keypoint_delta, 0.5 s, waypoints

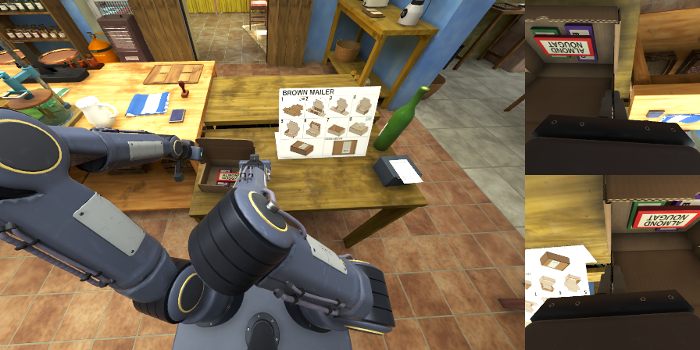R -26 562 463, 0 66 75, -100 3 -3, 3. L -264 539 479, 5 82 57, -99 -3 12, 2. Base. Head 2 54. Camera 704, 0 81 58, 100 0 0

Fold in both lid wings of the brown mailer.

R485536474511464524520462528 L507532464499472534490470539 B500500500 E501500
